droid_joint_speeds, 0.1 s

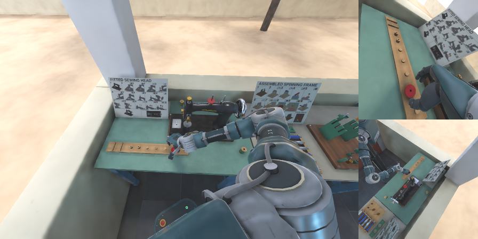R joints 43 56 -94 107 5 -42 77, 430 -160 60, 0 0 -100, 96 26 0, 53, tips 15 12 125, 24 81 126, 6 81 125, -10 40 66, -22 39 59. Torso joints 839. Base. Head -27 53. Camera 119 -39 792, 53 -27 -80, -46 -89 0

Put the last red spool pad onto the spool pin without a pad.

[-0.16, -0.12, 0.04, -0.26, -0.17, 0.14, 0.08, 0.45, 0.000, 0.010, 0.000, 0.000, 0.000, 0.000, 0.000, 0.000, 0.000, 0.000, 0.000, 0.000, 0.000, 0.000, 0.000, -0.001, 0.000, 0.000, 0.00, 0.00, 0.00]
